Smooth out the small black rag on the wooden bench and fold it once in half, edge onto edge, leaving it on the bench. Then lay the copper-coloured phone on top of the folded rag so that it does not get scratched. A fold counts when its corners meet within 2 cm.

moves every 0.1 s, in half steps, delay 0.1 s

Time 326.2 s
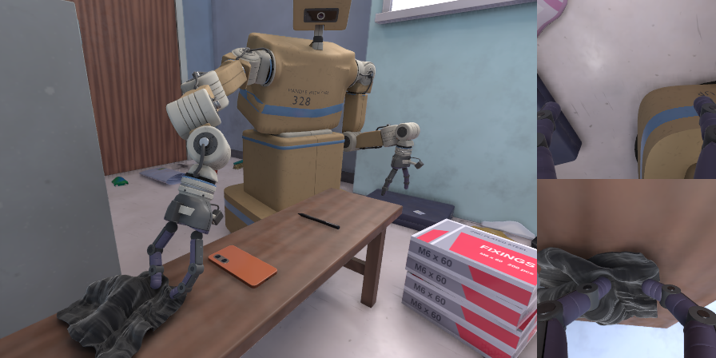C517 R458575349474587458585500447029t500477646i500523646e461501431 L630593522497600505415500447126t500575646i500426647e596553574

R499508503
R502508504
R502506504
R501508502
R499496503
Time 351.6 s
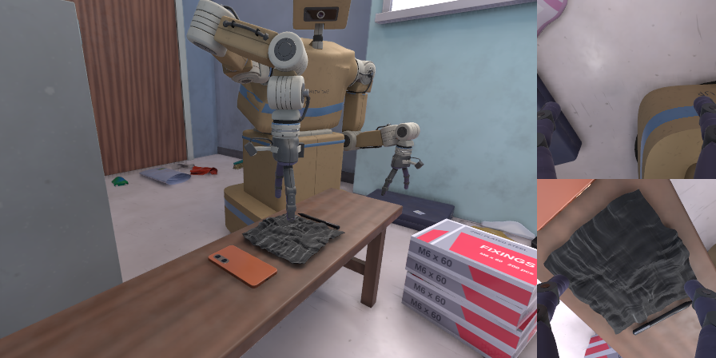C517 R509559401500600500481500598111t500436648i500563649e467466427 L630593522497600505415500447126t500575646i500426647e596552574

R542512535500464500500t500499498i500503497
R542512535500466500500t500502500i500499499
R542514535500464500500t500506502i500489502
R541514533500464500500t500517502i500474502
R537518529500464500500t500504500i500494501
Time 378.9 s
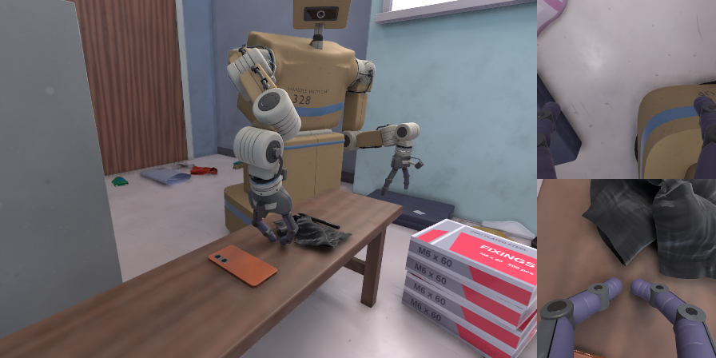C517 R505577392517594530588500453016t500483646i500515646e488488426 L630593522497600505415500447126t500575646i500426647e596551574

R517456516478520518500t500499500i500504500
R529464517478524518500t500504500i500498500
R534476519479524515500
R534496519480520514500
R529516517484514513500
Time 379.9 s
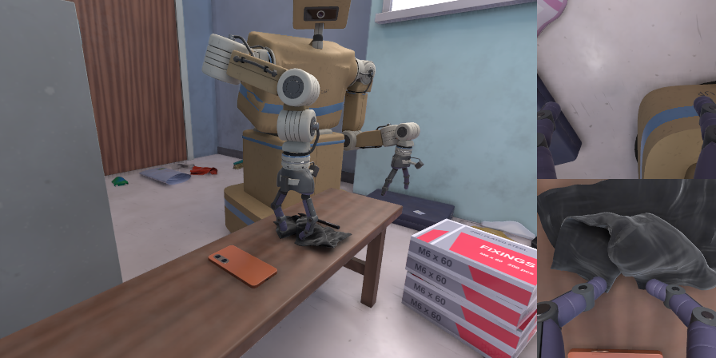C517 R514575397500600500573500431038t500472646i500527646e475482425 L630593522497600505415500447126t500575646i500426647e596551574

R499514503i500499500
R498506501t500504500i500494499
R498506501t500507499i500489497
Rt500508499i500488497
Rt500506499i500493498
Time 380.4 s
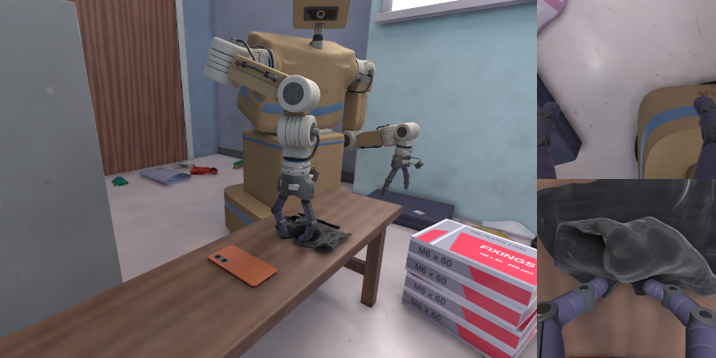C517 R514577397499600501573501431027t500476645i500520645e476483426 L630593522497600505415500447126t500575646i500426647e596551574

Rt500503500i500499500
Rt500501501i500502502
Rt500500501
Ri500503501
R500506500t500496503i500505502
R496508500499502498500t500478507i500524506
R493510499499504498500t500459505i500543504
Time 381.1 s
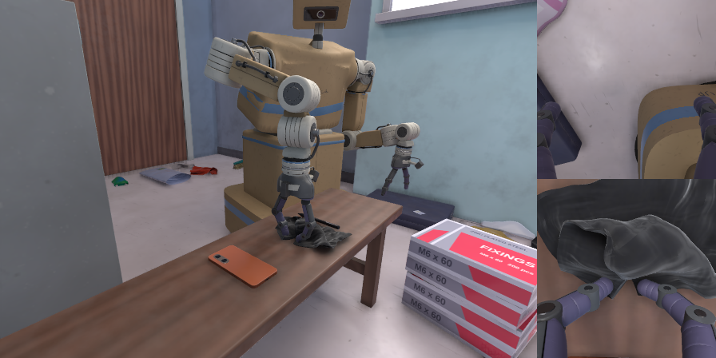C517 R514577397499600501573501431025t500478645i500519646e476483425 L630593522497600505415500447126t500575646i500426647e596551574

R488512499498506501500t500451501i500548501
R485518501498506501500t500454495i500546494
R486520498499506498500t500467491i500534490
R487514496499508498500t500478490i500523490
R488508495499508498500t500488493
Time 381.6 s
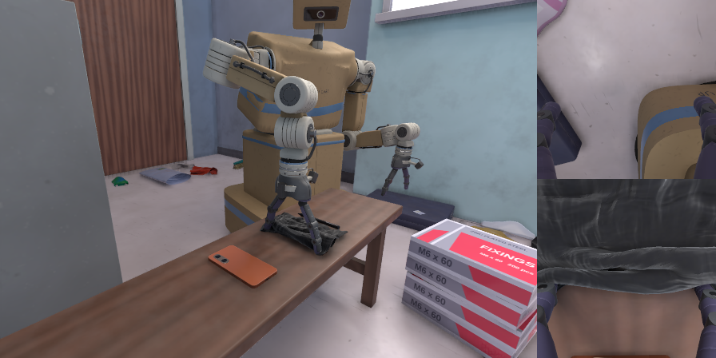C517 R512578396500600501569501428126t500420644i500580644e475484426 L630593522497600505415500447126t500575646i500426647e596551574

R488502495497508499500t500495497i500505497
R488498495497508499500t500503501i500499501
R490498494500508500500t500506503i500496502
R489498492500510500500t500509504i500489505
R489498492499510498500t500510506i500488506
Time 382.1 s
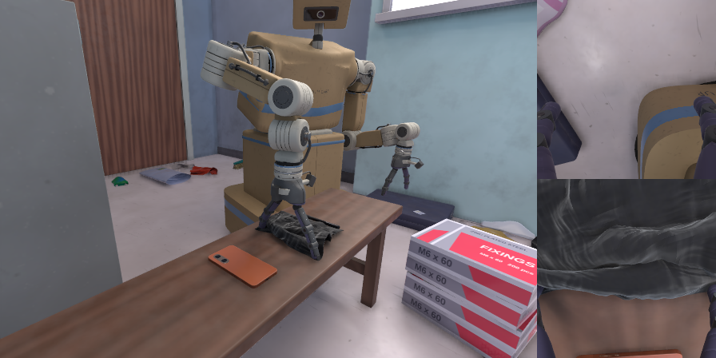C517 R510579394500600500563500423126t500415640i500586641e474485426 L630593522497600505415500447126t500575646i500426647e596551574

R488500495497510499500t500510506i500487506
R490502494500508500500t500510506i500488505
R489504492500508500500t500511505i500489504
R489506492498508501500t500512505i500490504
R488506495497508499500t500512505
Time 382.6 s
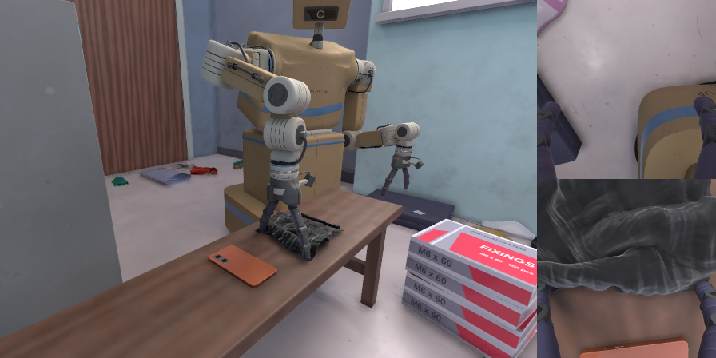C517 R507578392500600500557500418126t500421644i500575646e473485426 L630593522497600505415500447126t500575646i500426647e596551574

R488508495497508499500t500512504i500492503
R488508495499508498500
R490510494497506499500t500511504
R492510493497506499500t500511504
R493500495i500496502
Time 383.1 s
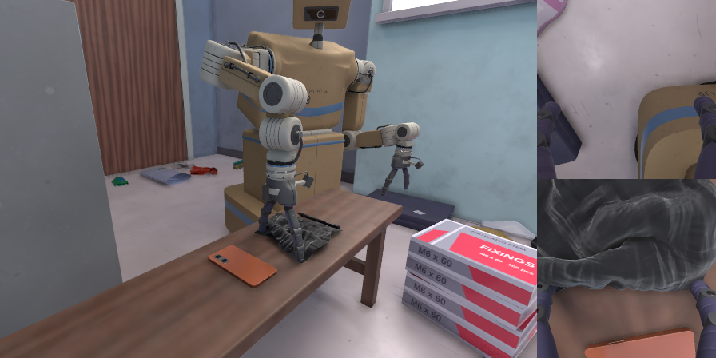C517 R505578390500600500551500414126t500424645i500571647e473485426 L630593522497600505415500447126t500575646i500426647e596551574

R495480498
R499454503i500497501
R508428512497498499500t500503501i500502500e487454500
R517418525500492500500t500494498i500505498e492440502
R529430541500486500500t500492497e499440503
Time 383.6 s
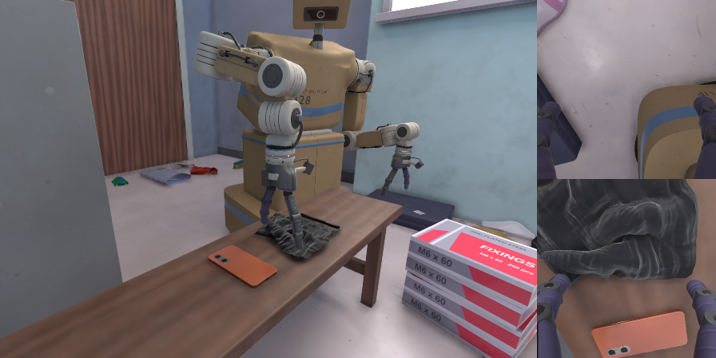C517 R506568391501600499551499414120t500434649i500570648e469480426 L630593522497600505415500447126t500575646i500426647e596552574

R533446548500484500500t500493497e505448502
R530460543500486500500e510462502
R519474529503492501500
R510486515t500499500
R503494505500498500500
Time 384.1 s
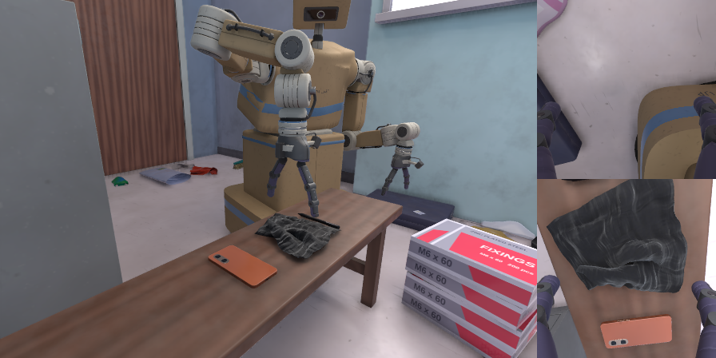C517 R512557400500600499560499420126t500426646i500574647e469468427 L630593522497600505415500447126t500575646i500426647e596552574

hold
hold
R498500505500486500500t500511500i500490500
R494502510500472500500t500513500i500488500
R492504511500464500500t500511500i500489500
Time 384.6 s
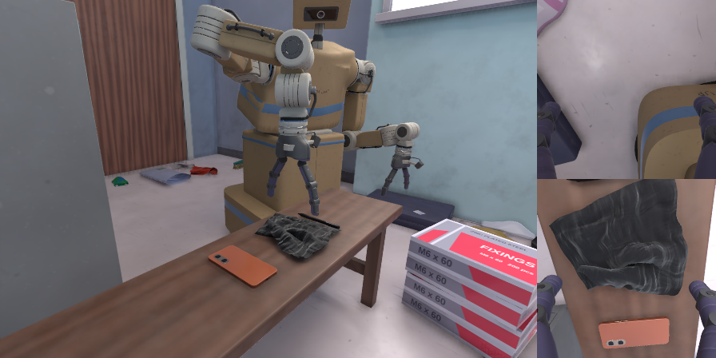C517 R512558401501600499565499424119t500432647i500568647e469468427 L630593522497600505415500447126t500575646i500426647e596552574

R491504509500462500500t500508499i500490499
R491504509501462502500t500506500i500490500
R490504512501464502500t500505500i500489500
R490504512500464500500t500506500i500489500
R491504509500464500500t500507500i500489500
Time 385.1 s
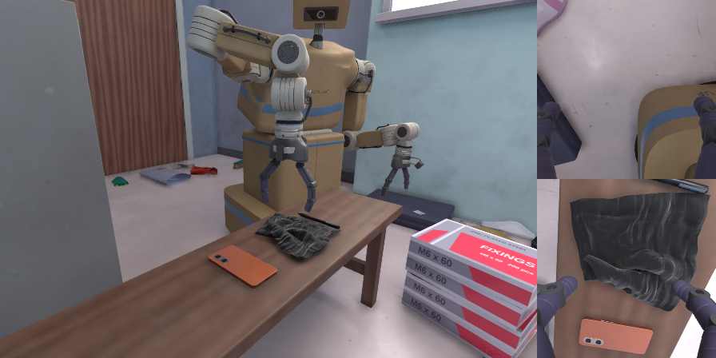C517 R510559403500600500586500449090t500444646i500551647e467468427 L630593522497600505415500447126t500575646i500426647e596552574

R492504511500464500500t500508500i500489500
R492504511500464500500t500508500i500489500
R490504512500462500500t500508500i500488500e498492501
R491502509500464500500t500508500i500488500e500492500
R491502509500464500500t500507500i500488500
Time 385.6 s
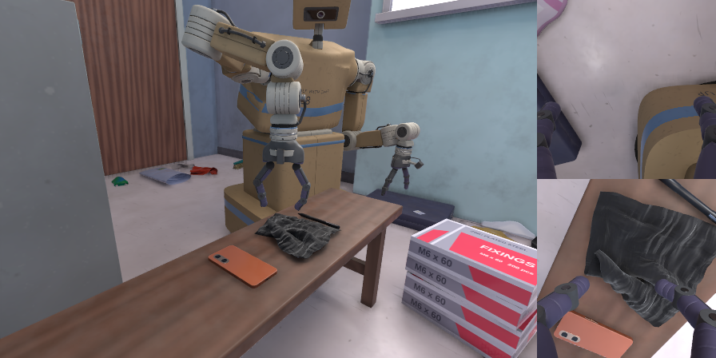C517 R507561405500600500598500481061t500457646i500534647e464468428 L630593522497600505415500447126t500575646i500426647e596552574

R491504509500464500500t500511500i500487500
R492504511498464501500t500512500i500494500
R492502511498464501500t500512500i500495500
R491504509500464500500t500512500
R491504509500464500500t500505499i500489497
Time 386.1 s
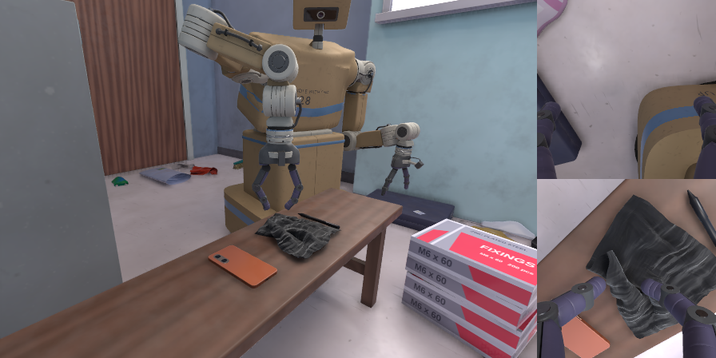C517 R505563407500600500599500513032t500473646i500522647e462468428 L630593522497600505415500447126t500575646i500426647e596552574

R494506510500464500500t500504500i500499500
R496504509500464500500t500502500i500501500
R495506507501464502500
R494508505499464503500
R495514507497464504500e504514498
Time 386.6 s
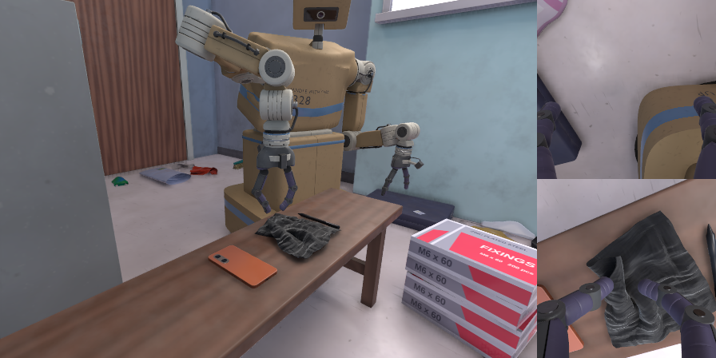C517 R504565409500600500590500544023t500479646i500519647e461468428 L630593522497600505415500447126t500575646i500426647e596552574

R495518507497464504500
R496522506497464504500
R499524503497464504500
R501524502496470502500e511524495
R501522502496478502500e509524496
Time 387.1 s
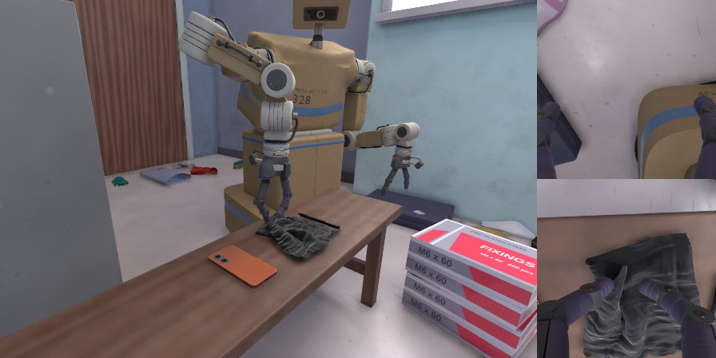C517 R503571410497600498571504570024t500479646i500520647e462471428 L630593522497600505415500447126t500575646i500426647e596551574

R499520503496488502500e507522496
R501518502
R501516502500500500500
R500512500
hold
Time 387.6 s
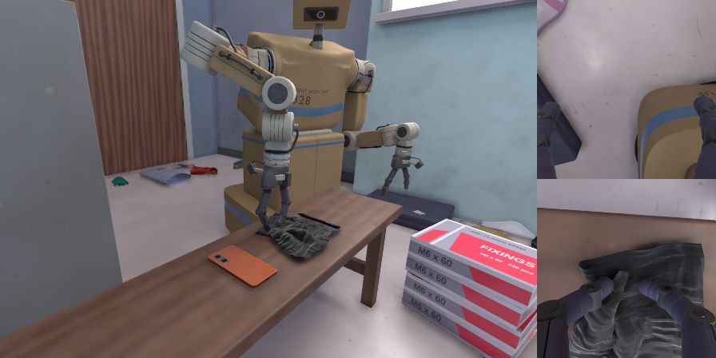C517 R503577410496600496566505575024t500479646i500520647e463476427 L630593522497600505415500447126t500575646i500426647e596552574

hold
R496504496t500493500i500508501
R490504489498500501500t500479500i500522501
R486504485t500463498i500539499
R487504484t500452495i500554496
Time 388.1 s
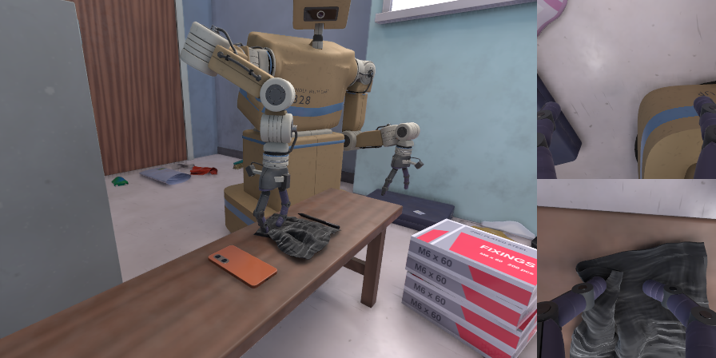C517 R502577408497600496566505575044t500466646i500527645e463476427 L630593522497600505415500447126t500575646i500426647e596552574

R488504486t500460497i500566489
R489506487t500481500i500558484
R488504486t500499502i500533484e500514500
R490494485t500503502i500501500e498510501
R488494486t500502501i500481512e498506501
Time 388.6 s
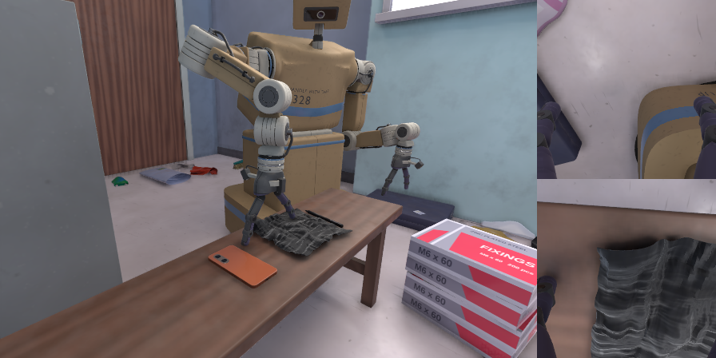C517 R499578404497600496566505575126t500425645i500599632e462478427 L630593522497600505415500447126t500575646i500426647e596552574

R490494485i500477514
R490496485i500482509
R490496485i500487506
R488498486i500488505
R487498484i500488505
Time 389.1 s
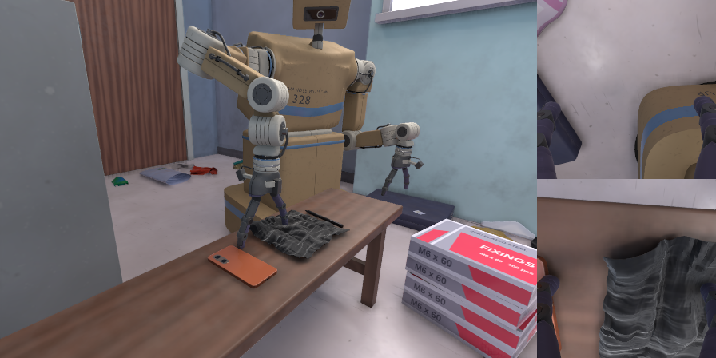C517 R497577400497600496566505575126t500426646i500580644e461478428 L630593522497600505415500447126t500575646i500426647e596551574

R487498484t500499500i500488505
R487498484i500488505
R487500484i500488505
R487500484i500489504
R487500484
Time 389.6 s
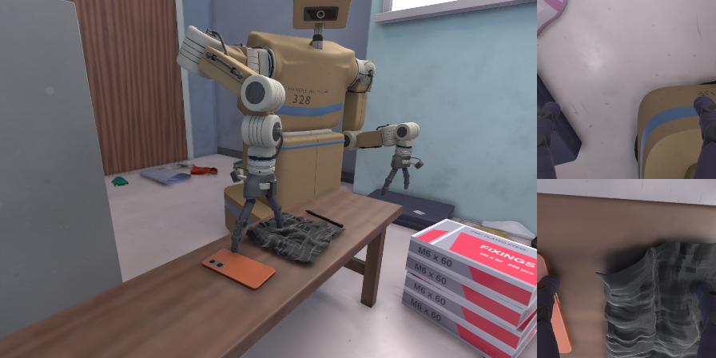C517 R494577396497600497566504575126t500426646i500575646e461478428 L630593522497600505415500447126t500575646i500426647e596551574

R488496486i500489503
R493478490500500500500i500490503
R496456497502500499500
R512432510503500496500i500500501
R524420521503500496500i500507498
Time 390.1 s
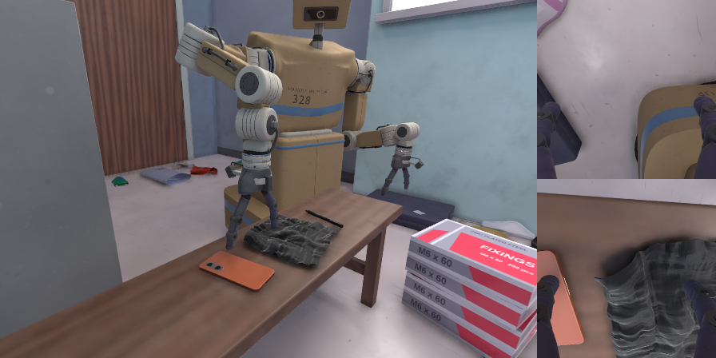C517 R492572394498600498566503575123t500425646i500565649e460476428 L630593522497600505415500447126t500575646i500426647e596552574

R538432537504500498500i500508498e507462501
R549448545i500506498e521468496
R546462542e521480496
R534472532i500501499e517488498
R521484519
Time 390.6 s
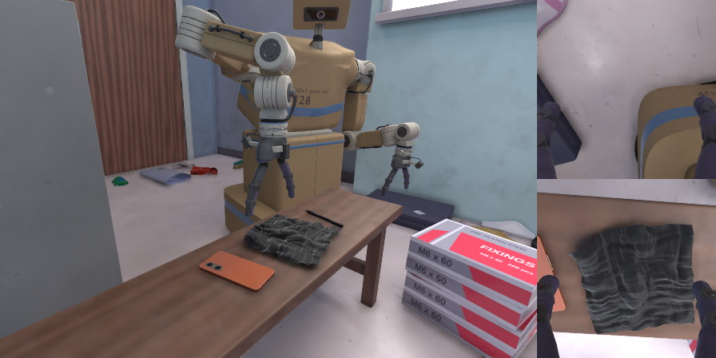C517 R502558403500600499566501575126t500425646i500574647e460468429 L630593522497600505415500447126t500575646i500426647e596552574

R509490509
hold
hold
R515504508500496500500t500506500i500494500
R532512515500492500500t500512500i500488500
R541516520500490500500t500512500i500488500
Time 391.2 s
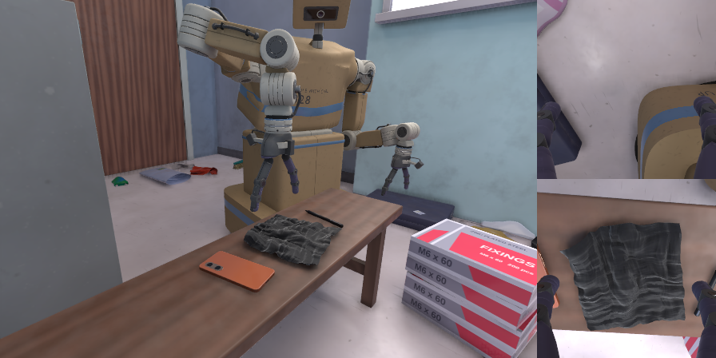C517 R505557405500600500565500576126t500427646i500572647e462467428 L630593522497600505415500447126t500575646i500426647e596551574

R540516518499490498500t500510500i500489500
R541516520499488498500t500507500i500489500
R541516520500488500500t500505500i500489500
R538518519500490500500t500505500i500489500
R538522517500490500500t500506500i500489500
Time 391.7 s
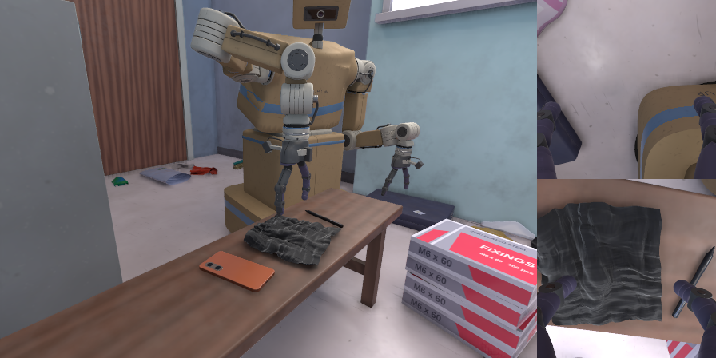C517 R516562409500600500557500582093t500443646i500553647e470470426 L630593522497600505415500447126t500575646i500426647e596551574

R527530513499488498500t500507500i500489500
R516536510499488498500t500508500i500489500
R507538505500490500500t500508500i500488500
R504532503500492500500t500508500i500488500e517514498
R501518502t500508500i500489500
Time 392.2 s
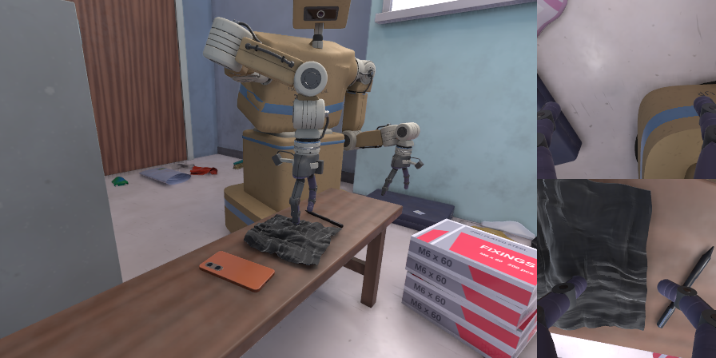C517 R522571412500600500549500587066t500454647i500537647e477475425 L630593522497600505415500447126t500575646i500426647e596551574

R498502501t500508500i500494500
Rt500511500i500496500
Rt500512500
Rt500506498i500490497
Rt500503500i500499500
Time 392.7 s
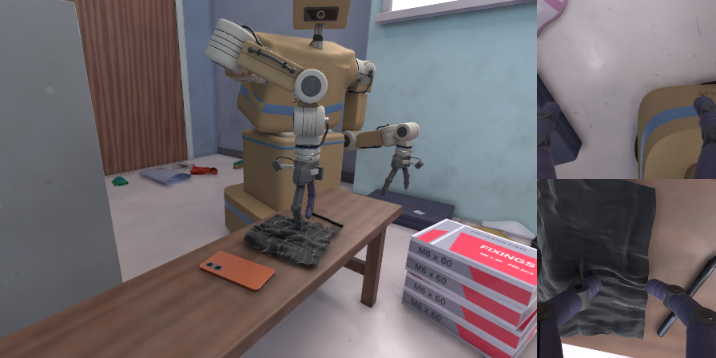C517 R522573412500600500548500588041t500469647i500526647e477475425 L630593522497600505415500447126t500575646i500426647e596552574

R498504501500498500500t500502500
R498510501i500504501
R499514503
R501512502
R501512502
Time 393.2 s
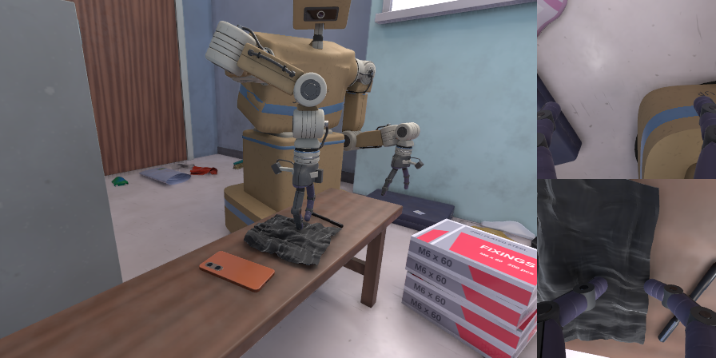C517 R522576412500600500547500588035t500473646i500525647e478476425 L630593522497600505415500447126t500575646i500426647e596552574

R501510502
hold
hold
Rt500503500i500497500
Rt500504500i500495500
hold
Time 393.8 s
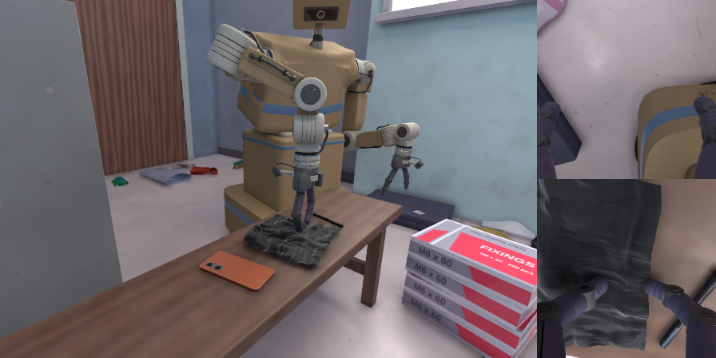C517 R522577412500600500547500588035t500474646i500525646e478478425 L630593522497600505415500447126t500575646i500426647e596552574

Rt500504500i500495500
Rt500504500i500496500
Rt500504500i500496500
Rt500499500i500496500
Ri500496500
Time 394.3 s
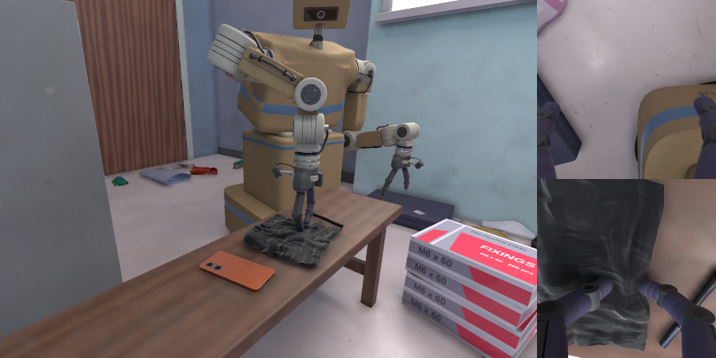C517 R522577412500600499547500588024t500479646i500519646e478478425 L630593522497600505415500447126t500575646i500426647e596552574

Ri500496500
Ri500496501
Rt500498501i500496501
Ri500495500
Ri500495500
R497502499i500494500
Ri500495500
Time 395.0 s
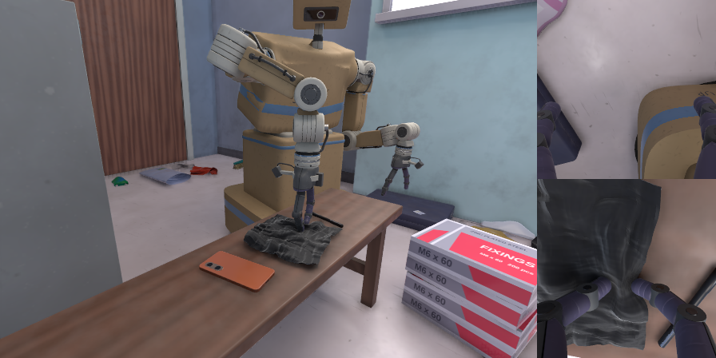C517 R522577412500600500547500588018t500477646i500512647e478478425 L630593522497600505415500447126t500575646i500426647e596552574

Ri500495500
Ri500495500
Ri500495500
Ri500495500
Ri500495500
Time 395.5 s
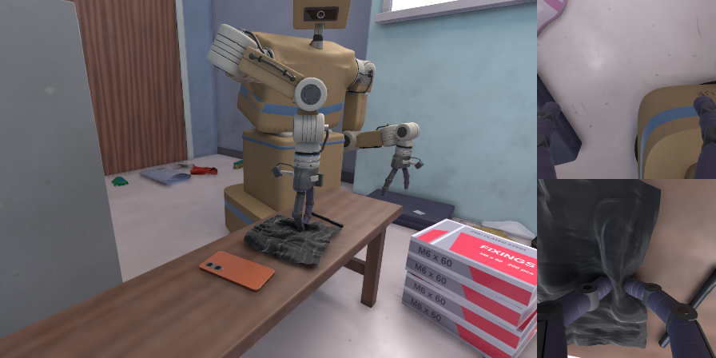C517 R522577412500600500547500588011t500477645i500505647e478478425 L630593522497600505415500447126t500575646i500426647e596552574

Rt500507498i500490495
Rt500517494i500478486
R499502503t500525489i500470477
Rt500522490i500472479
Rt500522491
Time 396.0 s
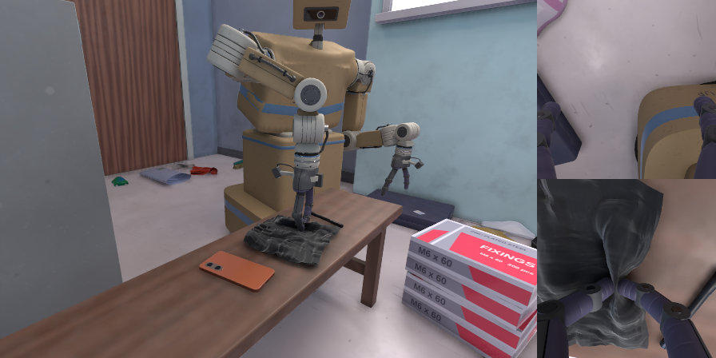C517 R522578412500600500547500588000t500481644i500498644e478478425 L630593522497600505415500447126t500575646i500426647e596552574

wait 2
R496482496
R493464490
R490452485502500499500
R489450483502498499500i500471479
R486450476504498498500
